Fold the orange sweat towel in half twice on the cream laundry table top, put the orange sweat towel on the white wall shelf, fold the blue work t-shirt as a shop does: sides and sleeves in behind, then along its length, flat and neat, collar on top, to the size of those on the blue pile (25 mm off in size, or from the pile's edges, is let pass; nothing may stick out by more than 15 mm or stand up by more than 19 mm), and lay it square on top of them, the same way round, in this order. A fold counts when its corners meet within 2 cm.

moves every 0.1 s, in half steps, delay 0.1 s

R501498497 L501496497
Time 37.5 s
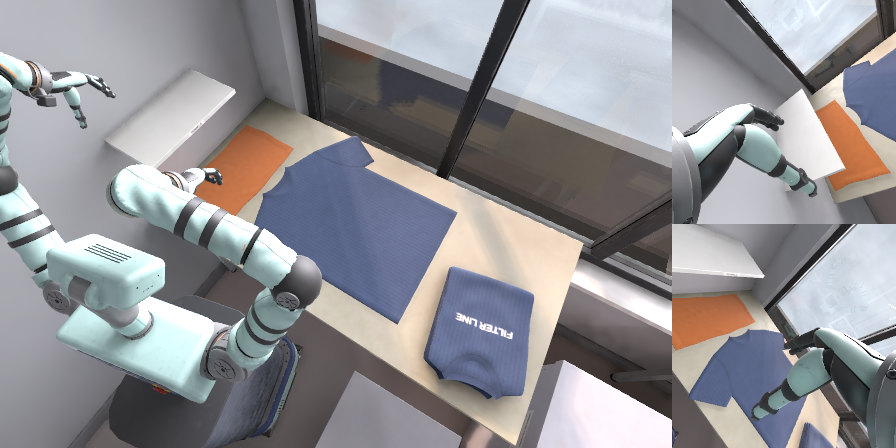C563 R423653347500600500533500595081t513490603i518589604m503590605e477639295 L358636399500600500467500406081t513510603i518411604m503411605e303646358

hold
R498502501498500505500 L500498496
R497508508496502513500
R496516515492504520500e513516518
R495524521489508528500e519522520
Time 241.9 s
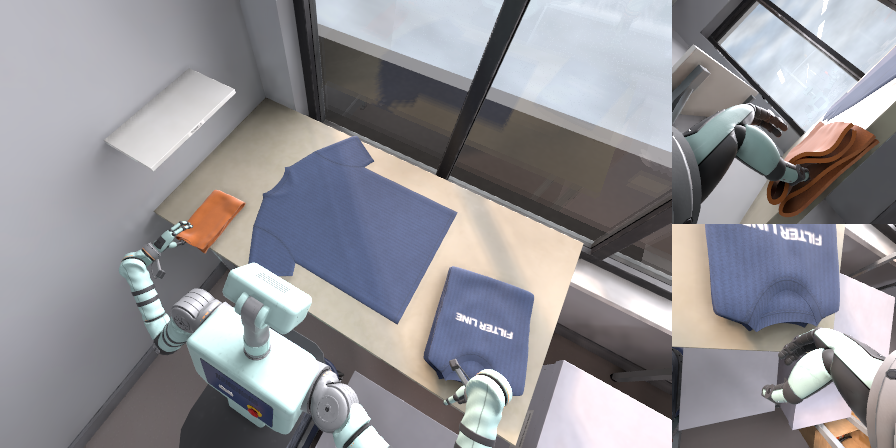C563 R569755249446580474579559518043t513512604i518567605m503567605e542725192 L353775385552564557457577453059t512497605i518425605m504425605e343802295

L489504483
L489506483
L489508483
L490510485
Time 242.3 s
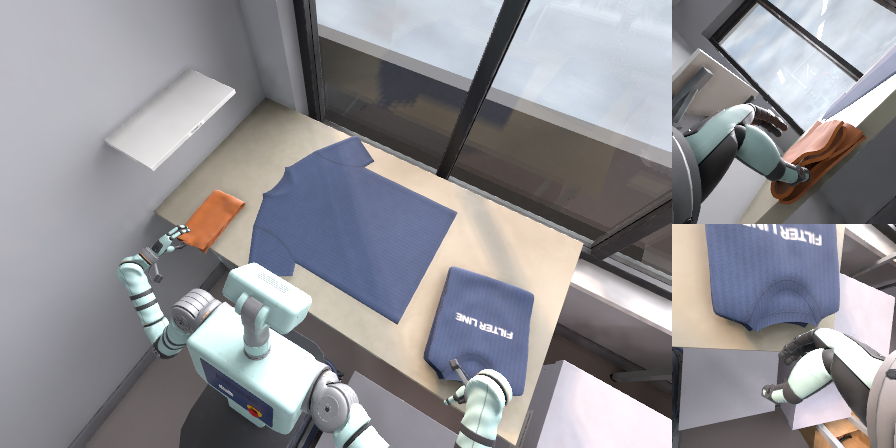C563 R569755249446580474579559518043t513512604i518567605m503567605e542725192 L351776382552564557457577453060t512497605i518425605m504425605e343802291

L493510486
L496512487
L496512488
L498514487
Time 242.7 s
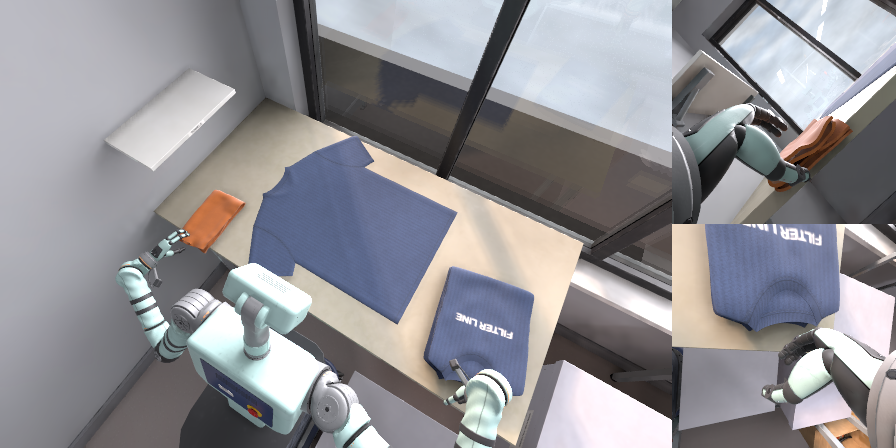C563 R569755249446580474579559518043t513512604i518567605m503567605e542725192 L350779379552564557457577453060t512497605i518425605m504425605e345802288

L499514489
L500514491
L500516491
L503514492e514510497
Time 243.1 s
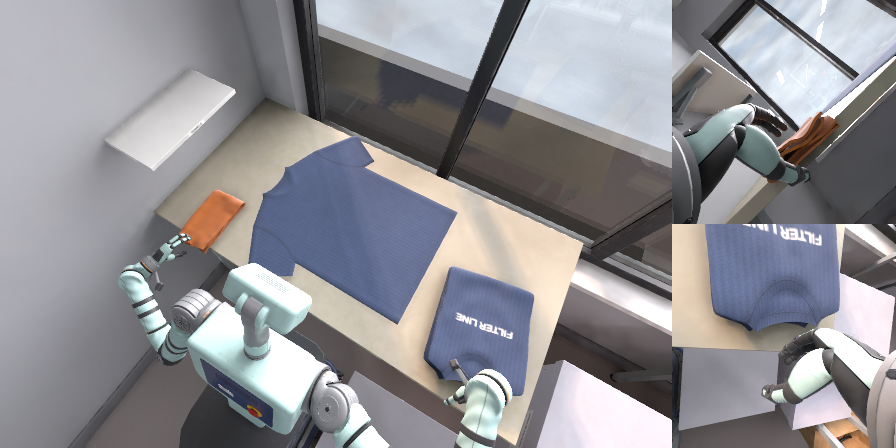C563 R569755249446580474579559518043t513512604i518567605m503567605e542725192 L350783377552564557457577453060t512497605i518425605m504425605e347803286

L504512494e513508500
Le506504499
L499500498
hold
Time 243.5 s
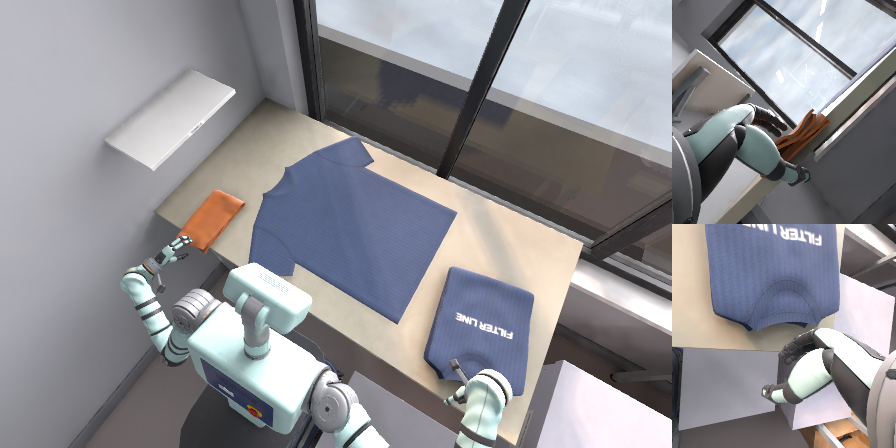C563 R569755249446580474579559518043t513512604i518567605m503567605e542725192 L351785376552564557457577453060t512497605i518425605m504425605e350805285

hold
L500502504503498496500t500502500i500497500m500497500
L500504509506494495500
L502506508508492494500t500505500i500495500m500495500
L502506508508494494500t500503500i500498500m500498500
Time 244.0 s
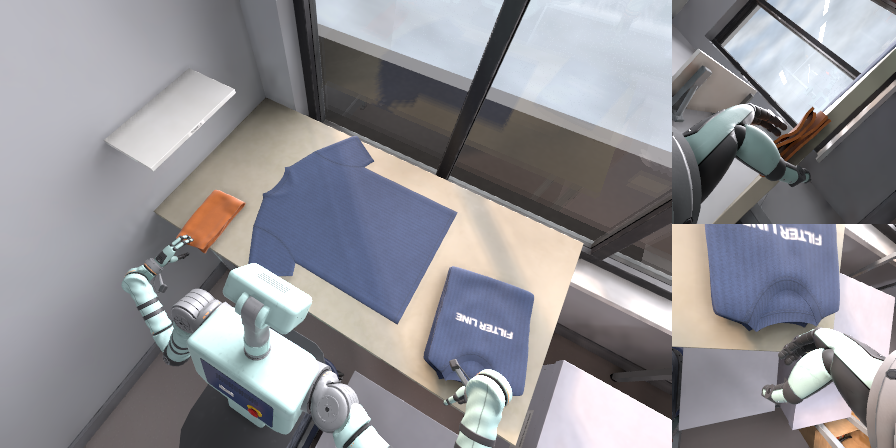C563 R569755249446580474579559518043t513512604i518567605m503567605e542725192 L351786377552562559460579454063t512498605i518423605m504423605e352806286

L503506510508494494500t500506500i500495500m500495500
L503506510507492492500t500502500i500497500m500497500
L503506510510494493500t500505499i500494499m500494500
L503506510510494493500t500502500i500497500m500497500
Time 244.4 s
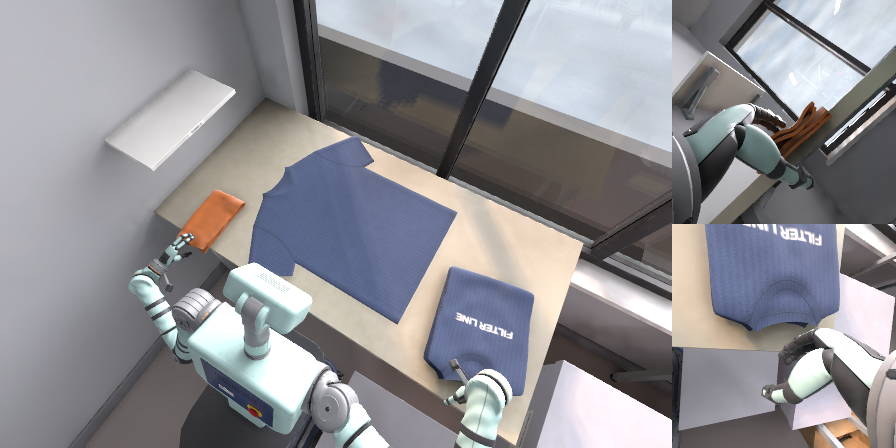C563 R569755249446580474579559518043t513512604i518567605m503567605e542725192 L352788379552555566466583456074t512504605i518417605m503418605e358810288

L503506510508494494500t500506499i500494499m500494500
L503506510508494494500
hold
hold
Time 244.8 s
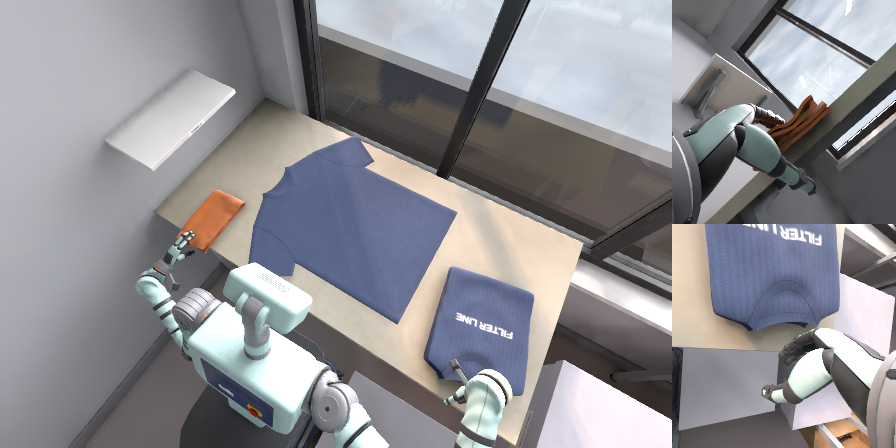C563 R569755249446580474579559518043t513512604i518567605m503567605e542725192 L353789382551548572472588461081t512509604i518411604m503412605e364813291

hold
hold
L497504499
L498510501
L500512500
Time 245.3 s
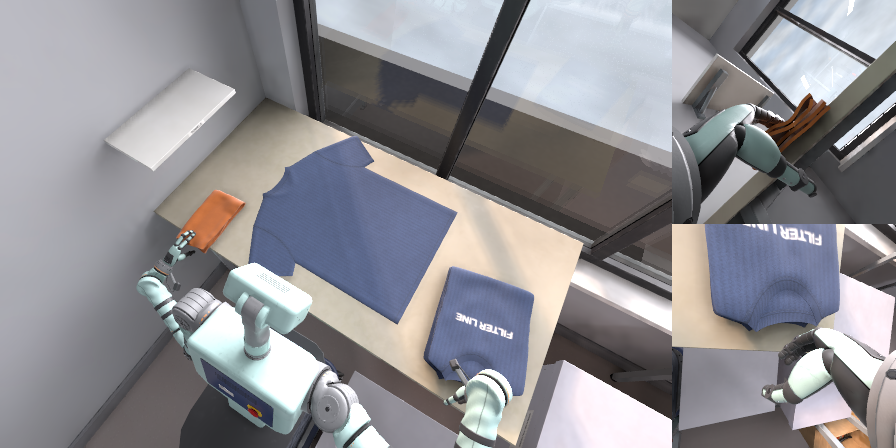C563 R569755249446580474579559518043t513512604i518567605m503567605e542725192 L353790382551547572473588461081t512510603i518410604m503411605e365813291

L499510498
L497506499
hold
hold
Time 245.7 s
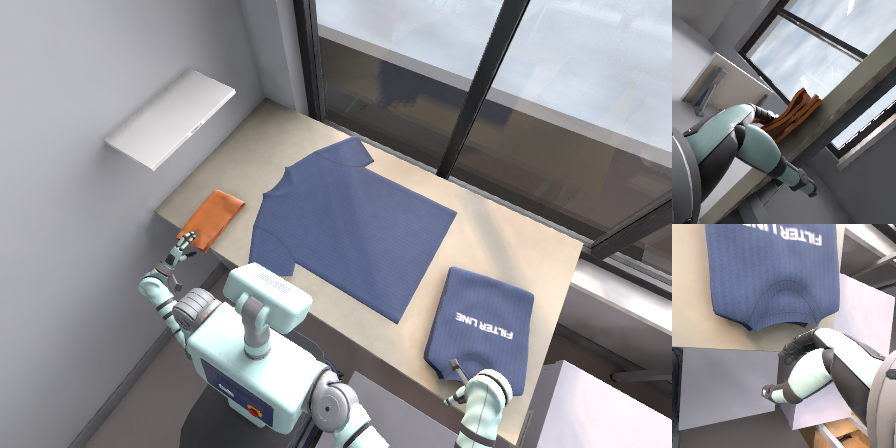C563 R569755249446580474579559518043t513512604i518567605m503567605e542725192 L353792382551547572473588461081t512510603i518410604m503410605e366814291

Li500501500
hold
Li499501500
L497498499
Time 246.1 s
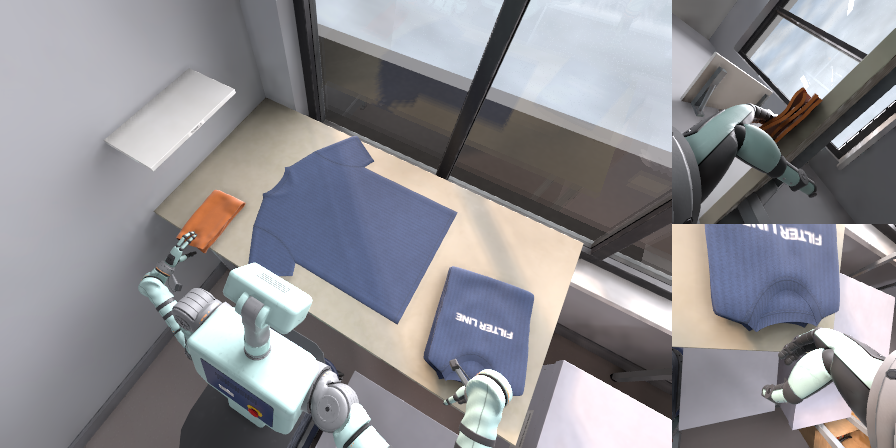C563 R569755249446580474579559518043t513512604i518567605m503567605e542725192 L353792382551547572473588461081t512511603i517411604m503410605e366814291

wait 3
L497500499
Lm500500501
Li500501500
L499498503
L503500505i501501500m500501500
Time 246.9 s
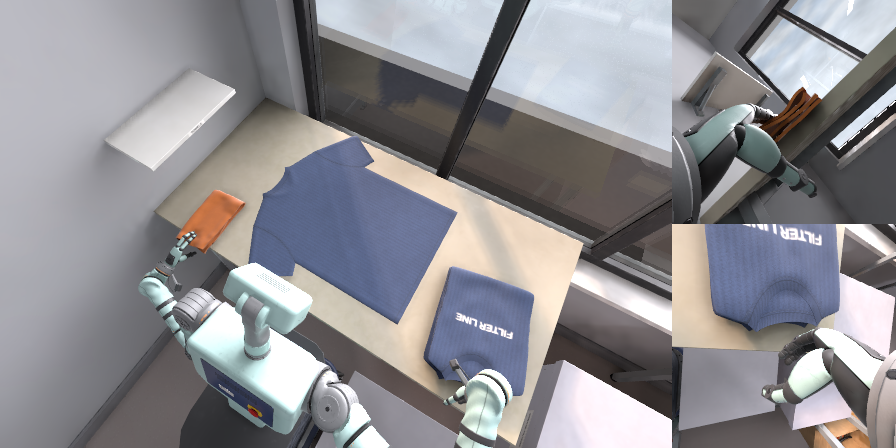C563 R569755249446580474579559518043t513512604i518567605m503567605e542725192 L353792382551547572473588461081t512511603i517411604m503410606e366814291

L504500509i501502500
L505498511i500503501
L505500511i500504502
L505500511i500506502
